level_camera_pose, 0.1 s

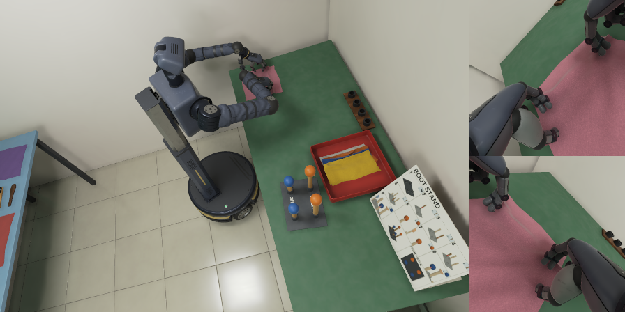R -117 1466 1354, 0 100 0, 93 0 38, 35, tips 14 22 124, 24 72 125, 6 71 125, -10 40 66, -21 39 60. L -149 1466 1532, 0 100 0, -100 0 3, 35, tips 15 -22 124, 24 -72 125, 6 -72 125, -9 -40 66, -21 -39 59. Base. Camera 1489, -18 84 51, 98 21 0
R471867588500600500593500538035t500500500i500500500m500500500r500500500l500500500 L463867633500600500400500503035t500500500i500500500m500500500r500500500l500500500 B500500500

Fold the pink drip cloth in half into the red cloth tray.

R470869588500600500593500538035 L462868633500600500400500503035m500501500
